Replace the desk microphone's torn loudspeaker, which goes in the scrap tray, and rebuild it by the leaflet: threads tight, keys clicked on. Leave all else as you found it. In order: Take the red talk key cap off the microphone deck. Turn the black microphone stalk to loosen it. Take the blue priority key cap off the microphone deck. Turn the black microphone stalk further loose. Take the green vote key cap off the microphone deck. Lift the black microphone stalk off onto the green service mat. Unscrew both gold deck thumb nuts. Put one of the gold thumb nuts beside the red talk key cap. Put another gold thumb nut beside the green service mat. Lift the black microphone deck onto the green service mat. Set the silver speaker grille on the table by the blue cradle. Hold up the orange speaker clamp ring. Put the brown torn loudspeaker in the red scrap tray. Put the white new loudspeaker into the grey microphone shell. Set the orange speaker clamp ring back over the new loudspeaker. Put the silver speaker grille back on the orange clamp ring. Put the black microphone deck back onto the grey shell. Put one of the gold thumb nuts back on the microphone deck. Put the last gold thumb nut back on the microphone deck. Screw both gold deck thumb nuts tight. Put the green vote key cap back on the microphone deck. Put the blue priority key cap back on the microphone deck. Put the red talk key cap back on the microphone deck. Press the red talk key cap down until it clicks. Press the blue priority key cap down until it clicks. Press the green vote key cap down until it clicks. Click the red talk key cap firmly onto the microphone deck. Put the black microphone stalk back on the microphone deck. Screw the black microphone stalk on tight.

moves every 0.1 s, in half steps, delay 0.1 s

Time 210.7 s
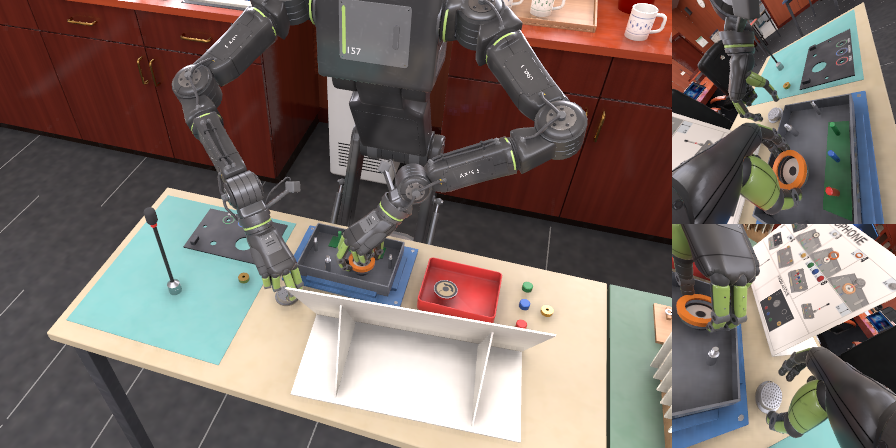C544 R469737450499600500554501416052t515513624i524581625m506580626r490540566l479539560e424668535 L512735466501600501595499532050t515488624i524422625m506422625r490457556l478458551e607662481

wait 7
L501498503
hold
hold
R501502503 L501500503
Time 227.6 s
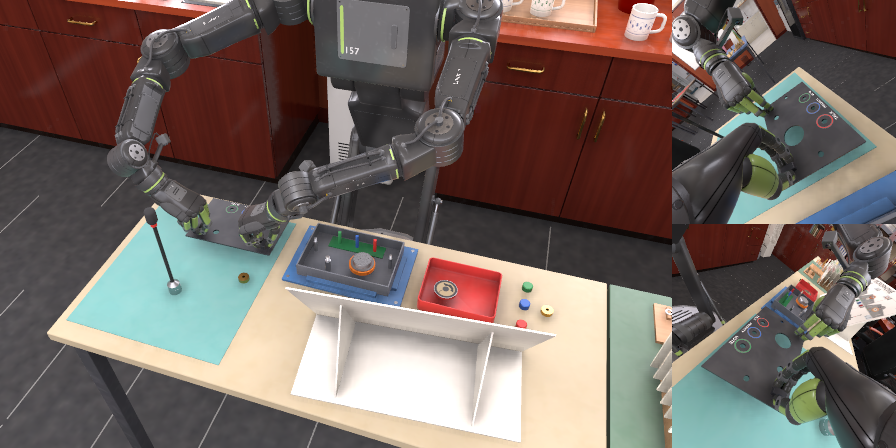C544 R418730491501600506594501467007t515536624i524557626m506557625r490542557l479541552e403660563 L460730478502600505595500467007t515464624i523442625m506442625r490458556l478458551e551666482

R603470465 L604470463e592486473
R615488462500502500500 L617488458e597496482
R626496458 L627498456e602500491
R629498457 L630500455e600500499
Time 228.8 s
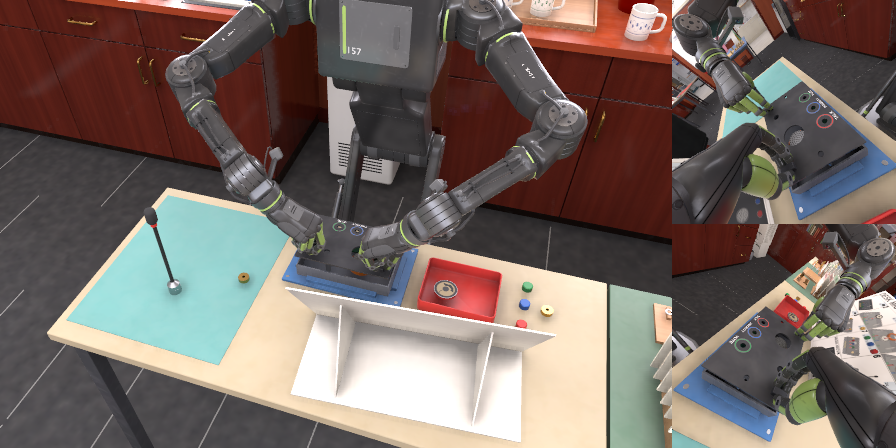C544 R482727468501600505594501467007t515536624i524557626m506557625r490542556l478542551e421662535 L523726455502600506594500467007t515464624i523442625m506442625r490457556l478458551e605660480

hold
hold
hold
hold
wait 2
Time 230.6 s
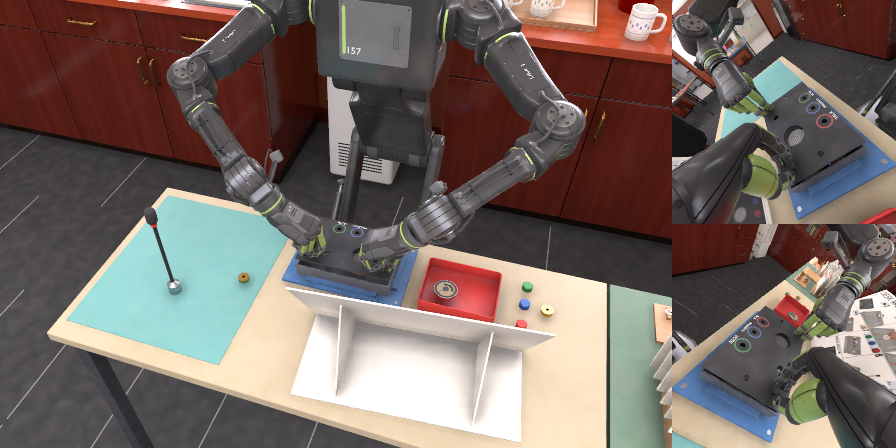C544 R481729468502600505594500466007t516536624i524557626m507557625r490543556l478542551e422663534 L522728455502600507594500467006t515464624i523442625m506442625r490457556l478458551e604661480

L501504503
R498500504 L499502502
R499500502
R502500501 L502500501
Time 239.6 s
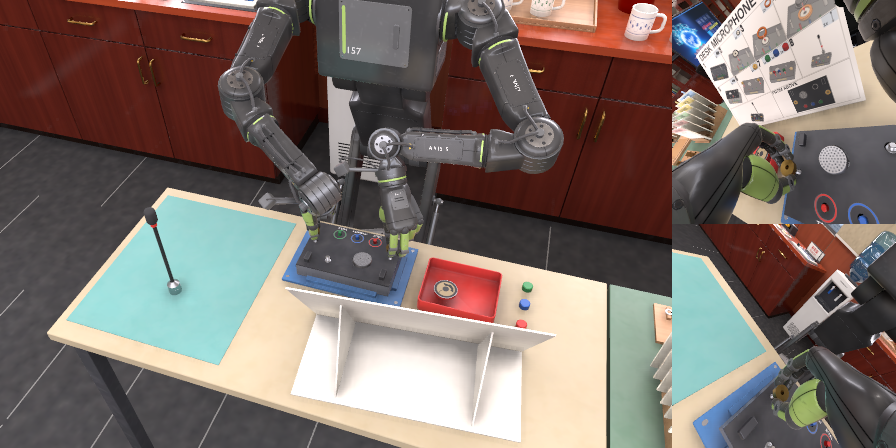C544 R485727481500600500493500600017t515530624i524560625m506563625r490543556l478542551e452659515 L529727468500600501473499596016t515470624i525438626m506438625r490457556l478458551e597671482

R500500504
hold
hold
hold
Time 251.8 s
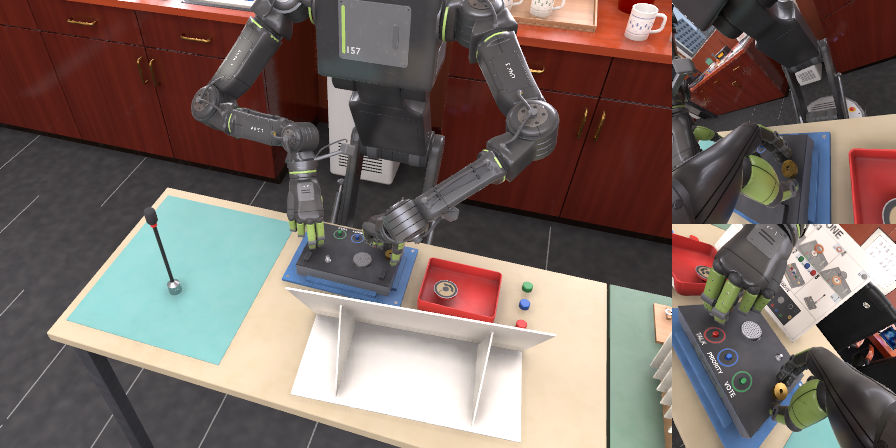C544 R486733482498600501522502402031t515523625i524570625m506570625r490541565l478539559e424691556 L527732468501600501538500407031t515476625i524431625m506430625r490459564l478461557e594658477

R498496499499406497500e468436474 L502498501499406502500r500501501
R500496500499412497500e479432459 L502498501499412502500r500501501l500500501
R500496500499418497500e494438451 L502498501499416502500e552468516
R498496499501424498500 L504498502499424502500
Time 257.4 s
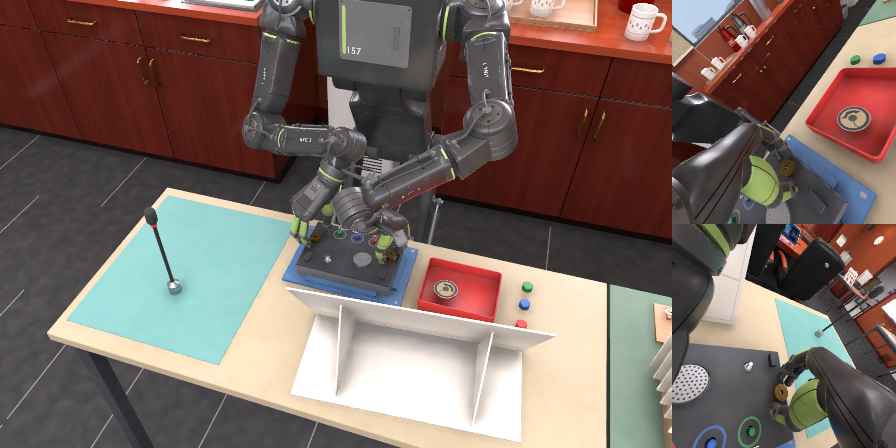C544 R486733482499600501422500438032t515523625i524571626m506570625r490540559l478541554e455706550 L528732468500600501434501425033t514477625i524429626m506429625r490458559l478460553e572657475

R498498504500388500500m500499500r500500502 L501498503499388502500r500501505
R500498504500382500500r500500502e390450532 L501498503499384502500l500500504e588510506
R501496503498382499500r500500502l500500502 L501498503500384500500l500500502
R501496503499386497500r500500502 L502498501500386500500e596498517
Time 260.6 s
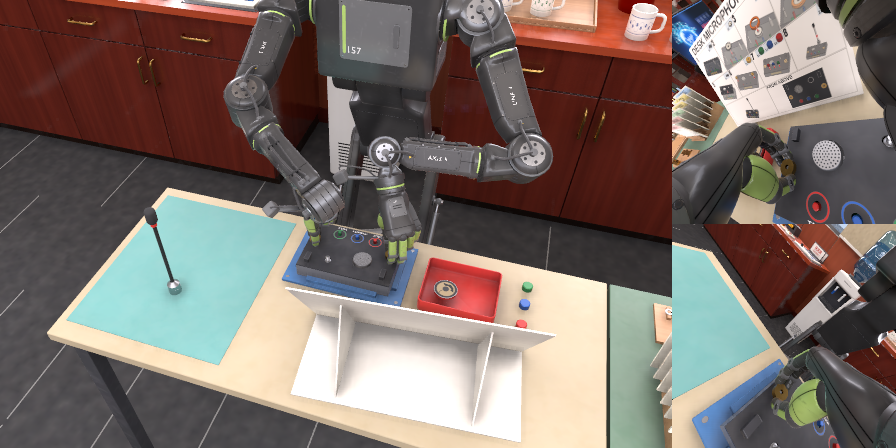C544 R486732481500600500490500600017t516530624i524562626m506563625r490540563l479539557e454665516 L528732469500600501473499596017t514469624i524437625m507437625r490460563l479461557e598687491

R499498502500578500500i499495499r500500497l500500498 L498498499500578500500l500500498
R499498502498604499500t501509498m500495498r500500497l500500498 L499498502500604500500r500500497l500500498e591440499
R499498502498614499500t501507498m500495498l500500498 L499498502500614500500
R498498504501608498500t501508498r500501498l500501498e418520552 L497498501501610503500m501505499r500499497l500499498
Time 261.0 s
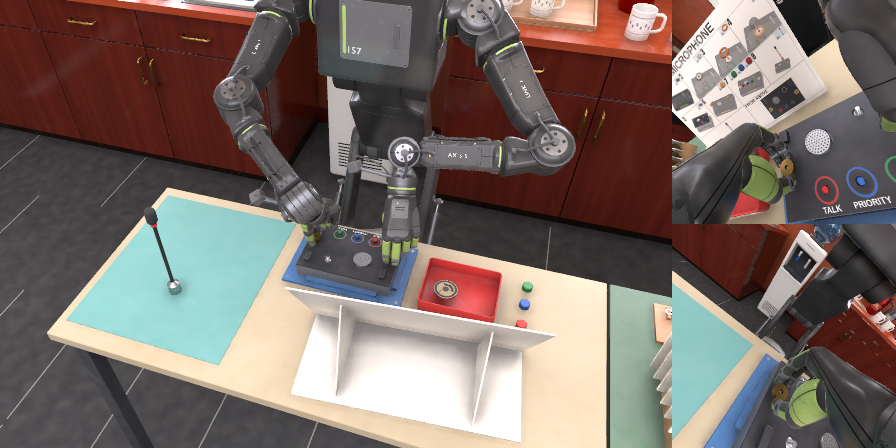C544 R486732481499600500539500592018t515530624i524562626m506563626r491540559l479539554e446667520 L528732468501600501522498598016t515469624i523437625m505439625r491460560l479461554e611679491

R496498503501600498500t501509498 L498498504501602503500
R497498501498590499500t501508498r499501499 L498498504501592503500e527438490
R498498504498576499500t501509498r499501499l500501499 L498498504501576503500t500488497r499499499l500499499
R496498503498566499500t501510497i499494498m499494498 L498498504501566503500
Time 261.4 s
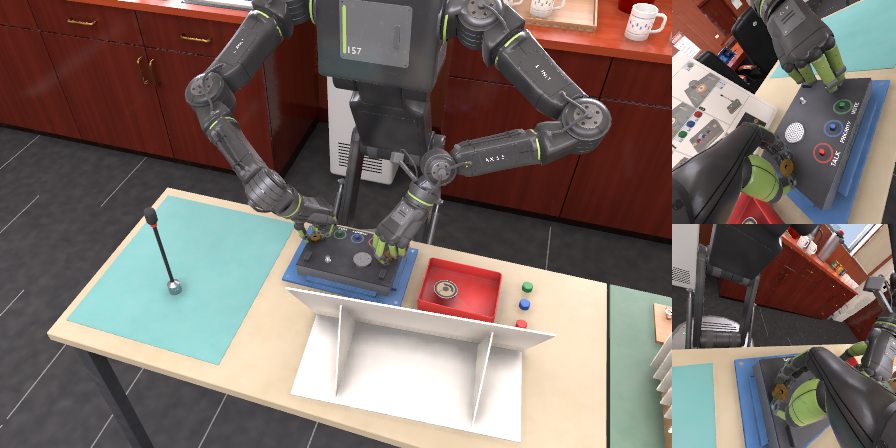C544 R486732481499600500592501539017t515530624i524562626m506563625r490541557l479540552e429671532 L528732468501600501584498554017t515469624i523437625m506438625r491459557l479460552e622665491

R496498503500562500500t500509498i499495498m500495498r500501499l500501499e459500540 L498498504500562500500t500490497i500505499m500504498r499499499l500499499
R498498504500562500500t500508498r500502499 L498498504500562500500t501491498i500504499r500499499
R499498502500564500500t501509498 L498498504500564500500
R499498502498564499500t501510497i499494498m499494497 L498498504500564500500e471496482
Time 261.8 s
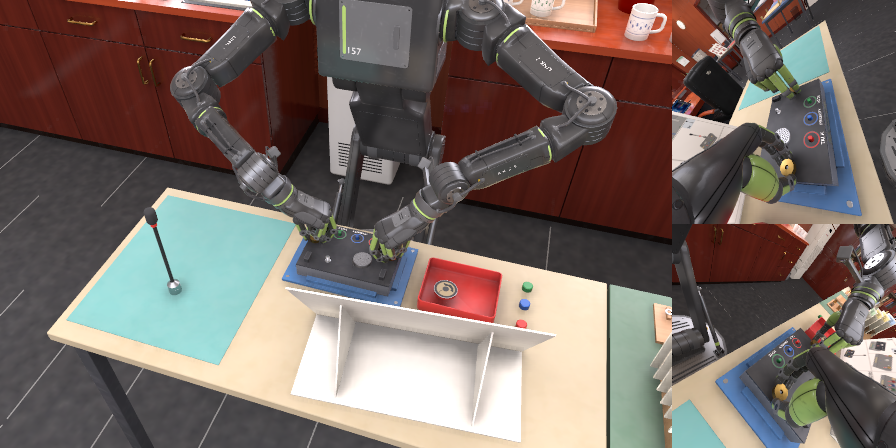C544 R485732482499600501600501491017t515530624i524562625m507563625r490542556l478541551e420672541 L528732468501600501600499509017t515469624i524437625m507438625r490458556l478458551e621658487

R498498504498564499500t501507498i499496499m499495498 L499498506502564501500t500491498
R498498504500570500500t501508498e491534542 L499498506502572501500
R499498502500580500500t501509498i499495499e514576551 L497498505500582500500
R499498502500588500500t501507499e531592552 L497498505500588500500t501489497i499505498
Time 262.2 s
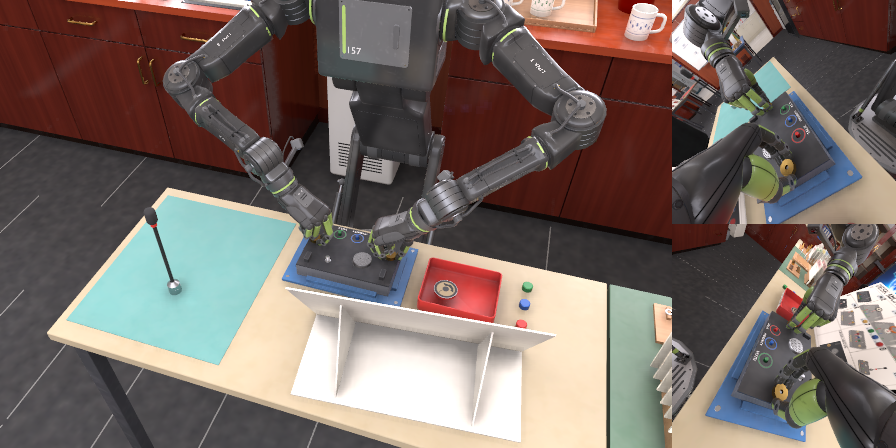C544 R485733482499600500587501451017t515531624i524562625m506563625r490543556l478541551e416674549 L528732468500600501595500467017t515470625i524437625m507438625r490458556l478458551e614659484

R497498501500596500500t501509498 L499498506500594500500t501488497m499505498
R497498501499602502500t502510497i499494498m500494498e551568518 L500498504500600500500t501487496e408502474
R499498502499608502500t502511497 L500498504500608500500i499505499
R499498502499614502500 L500498504501616498500
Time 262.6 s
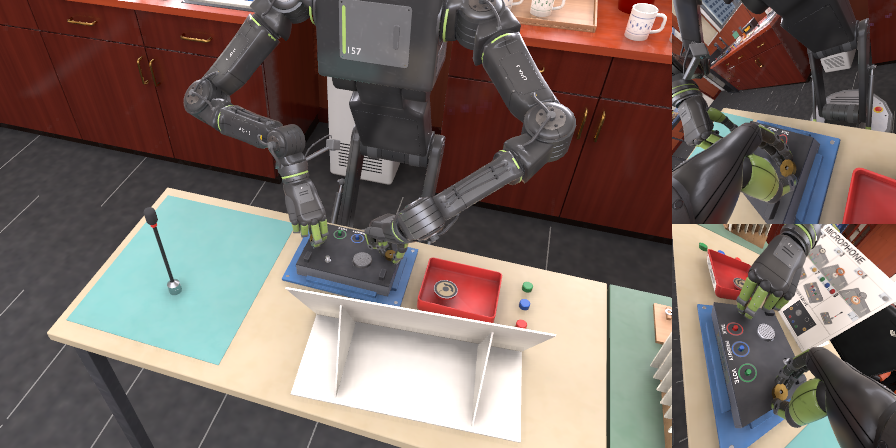C544 R486733482500600501528501404017t515531624i524562626m506563625r490543556l478541551e424692558 L528732468500600501544501410017t515470625i524437625m506439625r490458556l478458551e598661478

R499498502499618502500 L500498504499618497500e400490488
R499498502499618502500t500509497i499495498m500495498e606538457 L500496504498616499500t501489497i500504499m500503499
R499496502499598502500t500504499i500498499m500498499 L500496504498598499500t500495499i500502500m500501500
R499496502501572503500t500499500i500501500m500501500e567508465 L501498503499574497500t499500500i500499500m500499500
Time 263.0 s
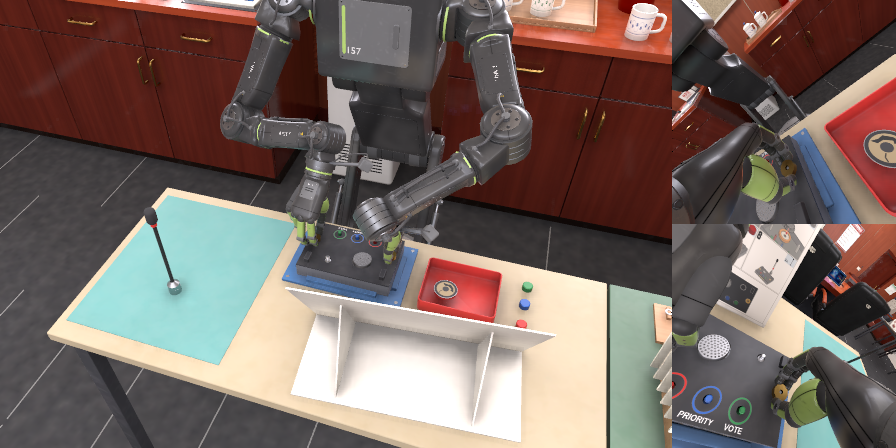C544 R486733482500600501444501417017t516530624i524562625m506563625r490543556l478541551e445704553 L528732468499600501460501408017t516470624i524437625m506439625r490458556l478458551e578659475

R501498503501542503500t500498500i500503500m500503500 L501498503499544497500t499503500i500497500m500497500
Rt500496500i500505500m500505500 Lt499504500i500495500m500494500
Rt500494500i500508500m500506500r500498503l500500502 Lt499505499i500493500m500492500r500500503l500502502
R499498502500496500500t500496500i500506500m500504500r500497504l500499503 L500498500498498499500t500504500i500496500r500501504l501503503
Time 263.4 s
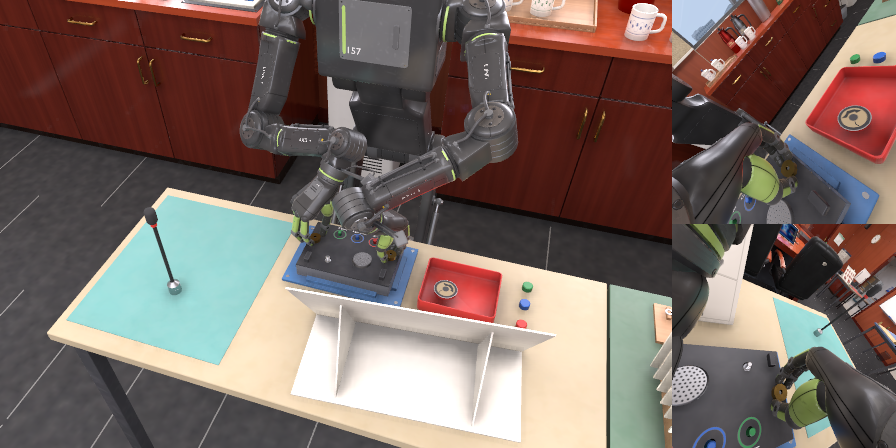C544 R486733482499600501419500442023t515528624i524565625m506566625r490543556l478541551e455705548 L528732469500600502430501428023t515473625i524434625m506436625r490458556l478458551e573658475

R497498501500464500500i500503500r500498506l501498506 L500498500498464499500t500502500r500503504l500502505
R497498501500422500500 L499498502498420499500r500502505e535510501
R499498502500394500500l500500503 L501498503499396502500m501500500r500501505l500500502
R500498504500384500500r500500502l500500502e387452533 L501498503499386502500l501500502e577510506
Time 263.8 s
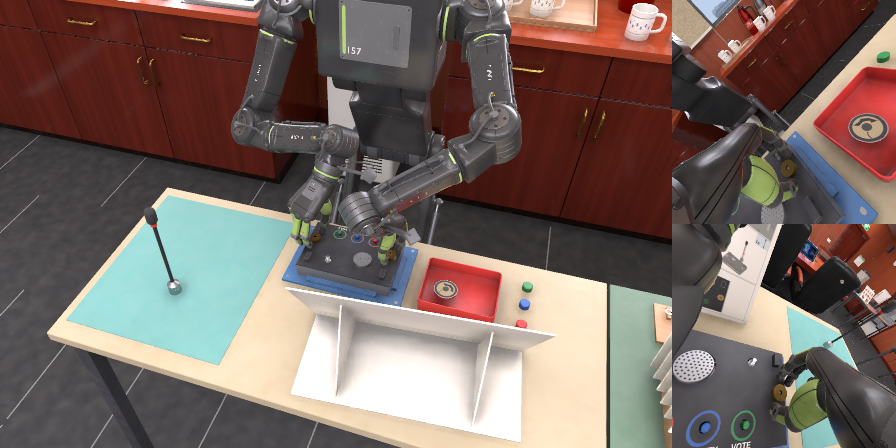C544 R486733482499600501431500427031t515524624i524570625m506570625r490540561l479540555e446704551 L528732468500600501445501416031t515477625i524430625m506430625r490460560l478461555e576659475

R500496504500382500500r500500502l500500502 L502498501500382500500r500500502
R501496503501382498500r500500502l501499502 L502498501500382500500r500500502l501500502
R501496503499388497500r500500502 L502498501499390502500l500500502e598500522
R500496500499398497500 L502498501499398502500
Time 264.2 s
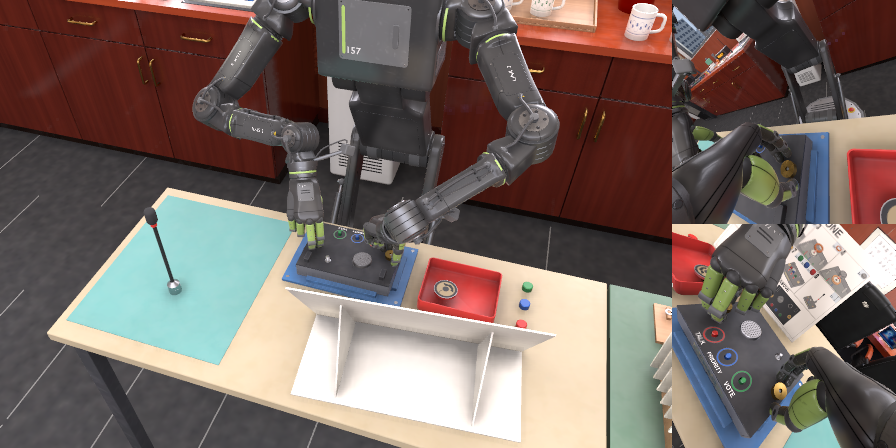C544 R485733482498600502521502402031t515524624i524570625m506570625r490540564l479539559e425692556 L528732468501600501538500407031t515477625i524430625m507430625r490460565l479461558e595661478

R498496499499406497500r500500501e465434470 L502496501499406502500
R498496499500412496500 L502498501499412502500
R498494499499414497500 L501498503499414502500e555472519
R500496500499420497500 L501498503499420502500
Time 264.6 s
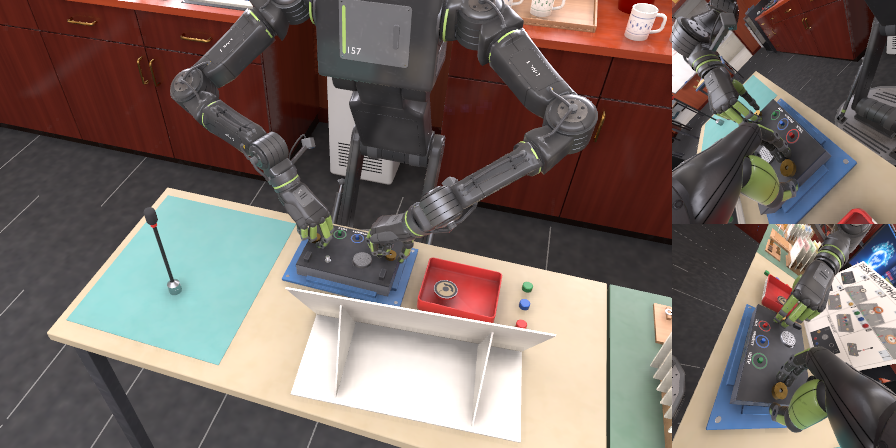C544 R485733482498600501575502434031t515524624i524570625m506570625r490540566l479539559e417679551 L528732468501600501586499448031t515477625i524430625m507430625r490460566l478461559e612659483

R502496501501430498500 L501498503499430502500
R502496501500438500500 L499498506500438500500e523498513
R500496500500440500500 L499498506500440500500e522524519
R499500502500436500500 L500498504500436500500e521556530
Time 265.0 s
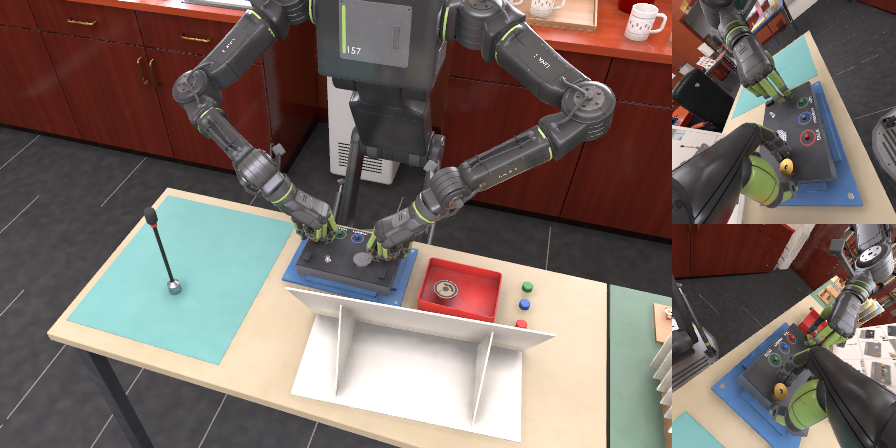C544 R485732481499600500600501490031t515523624i524570625m506570625r490540566l479539559e422676543 L528732468501600501600499508031t515477625i524430625m507431625r490460566l478461559e620655486

R499498502500428500500 L499498502500428500500e514576535
R501498503500422500500 L500498500498422499500
R502498501499414502500 L500498500498412499500
R499500502499402502500e576470434 L498498499498400499500
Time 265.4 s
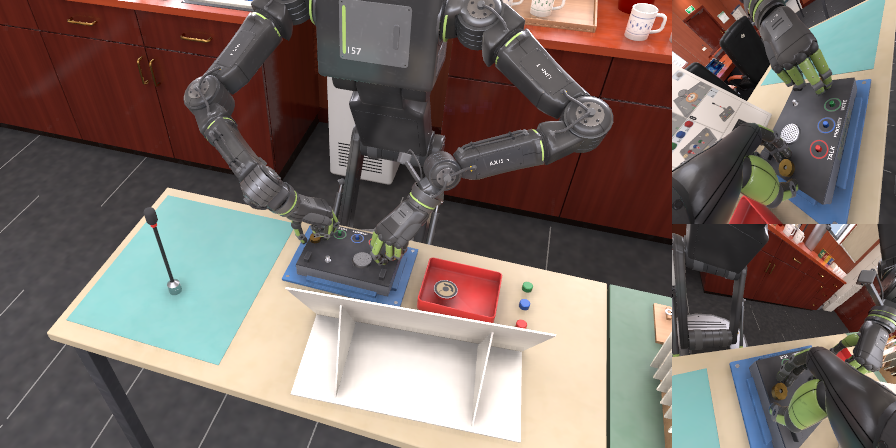C544 R485732481500600500591500542031t515523624i524570625m506570625r490540566l479539559e431674532 L528732469500600502582498557031t515477625i524430625m507431625r490460566l478461559e623668492

R499498502499394502500 L497498501498392499500
R499498502499388502500 L496498503498386499500
R499498502499394502500t500505500i500495500m500495500 L498498504499394497500t500494500i500504500m500504500
R499498502499416502500e551476471 L497498505499416497500
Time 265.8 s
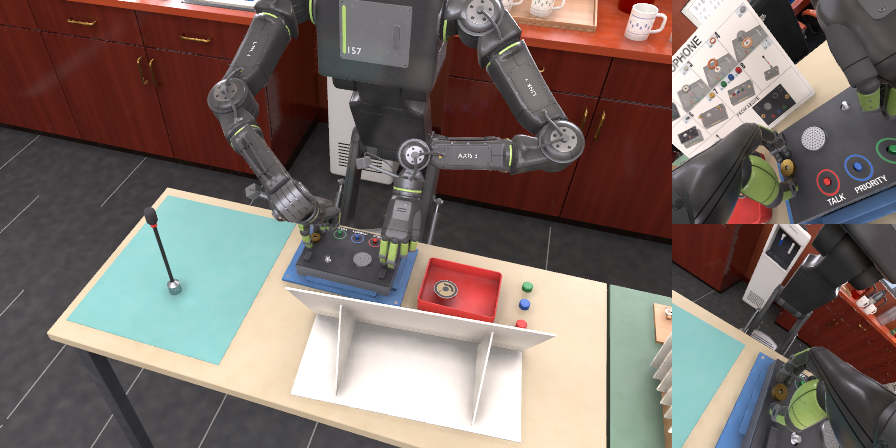C544 R486732481500600500534500594031t515524624i524570625m506570625r490540566l479539559e447669520 L528732468499600502517498599031t515477625i524430625m507431625r490460566l478461559e610682493

R499498502501446503500t500505500m500495500 L497498505499446497500i500505500m500505500
R499498502502476501500t500504500i500495500m500495500 L498498504500476496500t500495500i500505500m500505500
R501498503500494500500t500504500m500495500 L499498502t500495500i500505500m500505500
Rt500501500i500495500m500499500 Lt500500499i500505500m500505500
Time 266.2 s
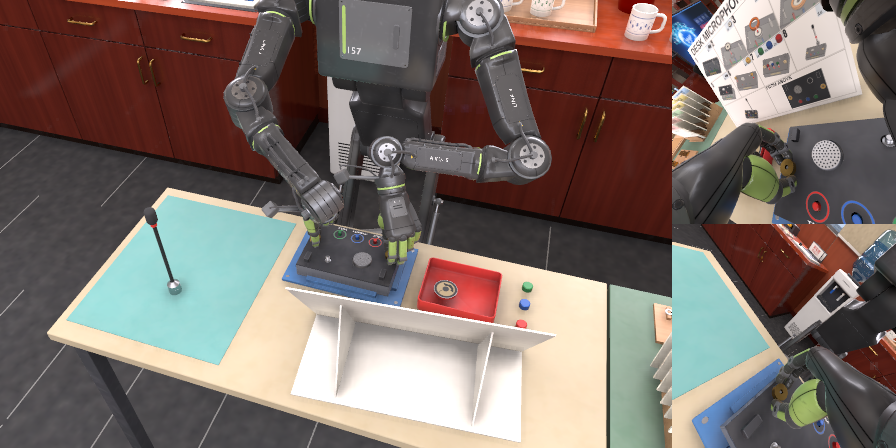C544 R486732481500600501491499600021t515529624i524565625m506564626r490540566l479539559e455665516 L528732469499600501473499596020t515471625i524435625m507436625r490460566l478461559e598690494

Rt500502499i499499500m500498499 L498498504500500500500t501496498i499501499m500501499
Rt500507498i499498499m500496498r500500499l500501499 Lt501491497i499503498m499502498r500499498l500500499
Rt500511496i499496498m500494497r500500497l500500497 Lt501486496i499504498m499504497r500500497l501500497
R498500504500520500500t501513496i499493498m499493497 L499498502500520500500t502486496i499506498m499506497
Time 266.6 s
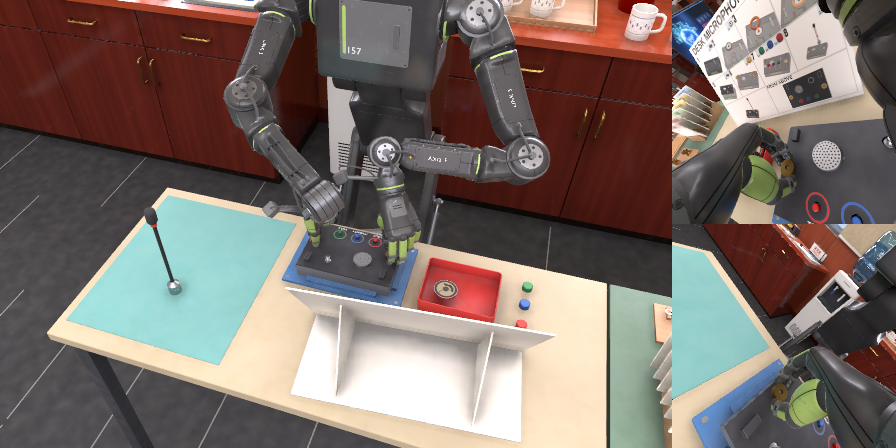C544 R486732481500600500491500600019t516530624i524563626m506564626r490540566l479539559e454665516 L528732469500600501473499596019t515470624i524436625m507437625r490460566l478461559e598690494

R498498504500560500500t501513496r500500497l501500497e473506511 L500498500500560500500i499507499r500500497l501499497e556464493
R498498504498594499500m499493497r500500497l501501497 L500498500500592500500i499507498m500506498r500500497l501499498
R498500504498610499500t501509498i499497499m500495498 L499498502500608500500t501487497m500505499r500500497l501499498
R498498504500610500500r500500497l500500498e420522548 L499498502500610500500t500486496m500504499r500500497l500500498e583430502
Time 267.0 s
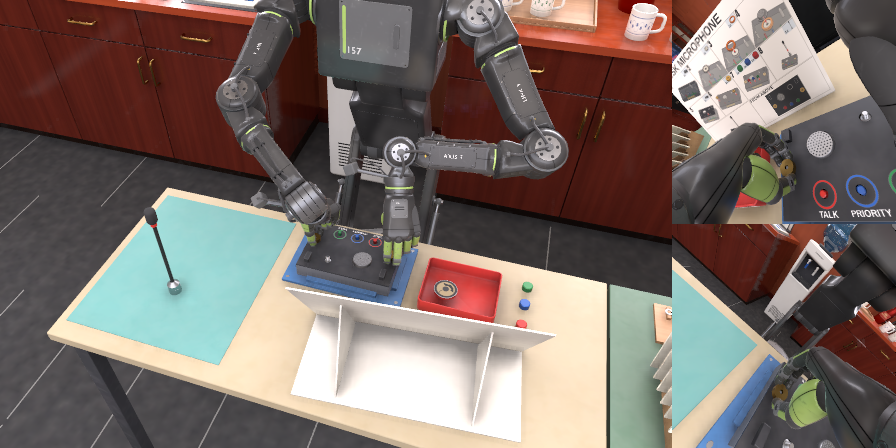C544 R486732481499600500531500595017t515530624i524562625m506563625r490540562l479539555e448667519 L528732468500600501512499599016t516469624i524437625m506438624r490460562l479460555e608683493

R498498504501604498500t501510497i499496498m500495498r500501497l500500498 L499498502502604501500l500500498
R496498503499598497500t501512497i499495499m500494498l500500498 L499498502502596501500r500499497l500500498
R498498504498586499500t502514496i499494498r500501498l500501498e436512556 L498498504501586503500e520442485
R498498504500576500500m500493498r500501498 L498498504501576503500
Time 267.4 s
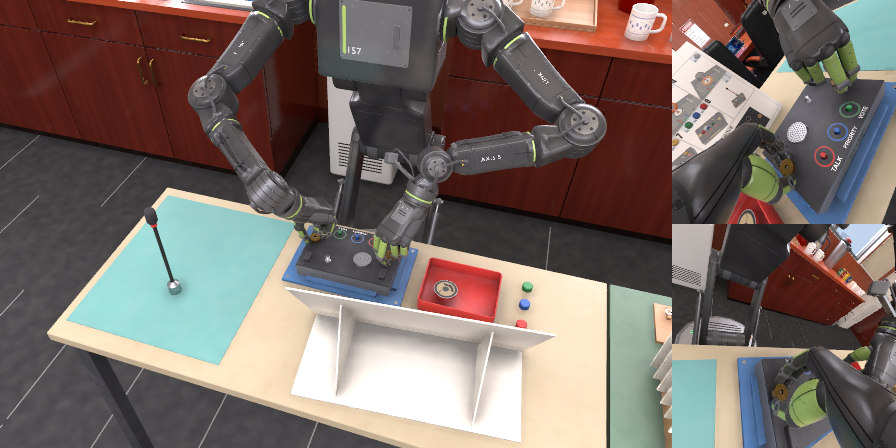C544 R485733481499600500590500544017t515530624i524563625m506563625r490541558l479540553e431672531 L528732468502600501579498562016t515469624i524437625m506438625r490460559l479460553e622670493

R498498504500572500500t501509498i499496499m500494498l500501499 L498498504501572503500i499507498r499499498l500499499e489446473
R499498502498570499500t501508498r499501499l500501499 L499498502501568503500e478444467
R499498502498566499500r499501499 L499498502500564500500
R498498504501564498500t501509498m500495498 L499496502500562500500
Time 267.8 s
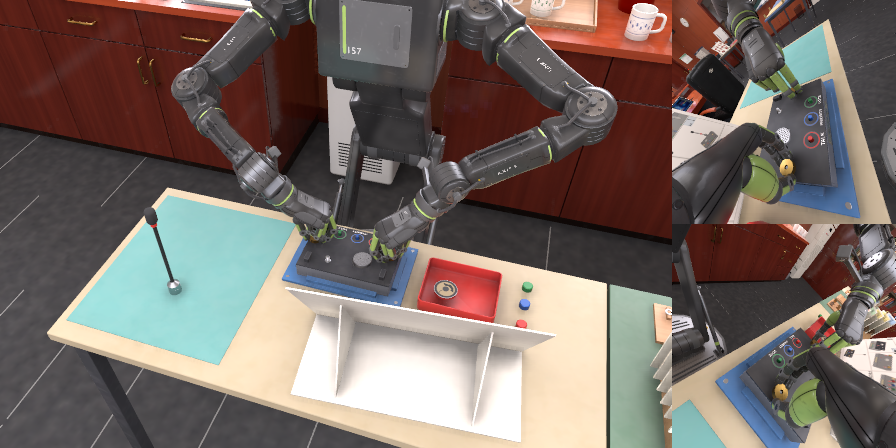C544 R485733482499600500600501490018t515530624i524563625m506563625r490542556l478541551e420673542 L528732468500600501599500512016t514469624i524437625m506438625r490458557l479459552e621657487

R498500504501564498500e481512535 L498496504500564500500r500498499l500499499
R501500503500574500500e496544547 L498498504500574500500
R501498503500584500500t502511497i499495498m499493497r500501500e517580557 L498498504500584500500
R499498502500592500500t502513496i499494498m499492497e535588552 L498498504502590501500
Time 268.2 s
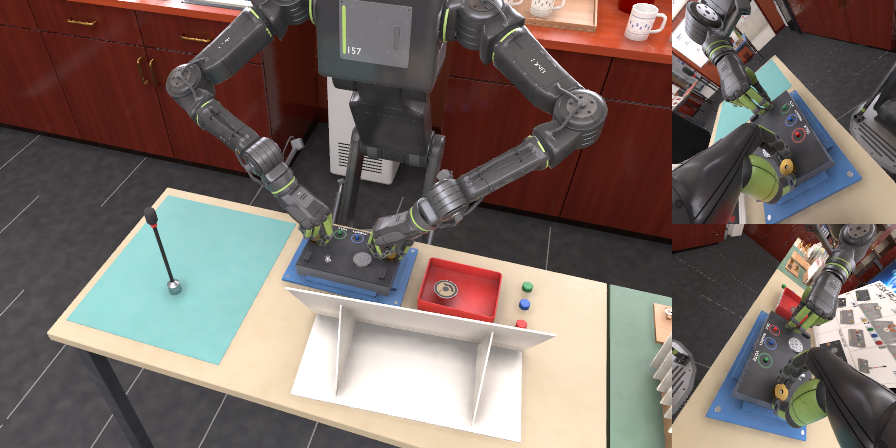C544 R486733482499600501582501443018t515530624i523562625m507563625r490542556l478541551e416677551 L528732468501600501593500462016t515469624i524437625m506438625r490457556l478458551e614658484

R497498501499598502500 L498496504500596500500
R497498501499604502500 L498496504500600500500
R498498499499610502500 L497498505500606500500
R498498499499616502500 L497498505498612499500e397494480
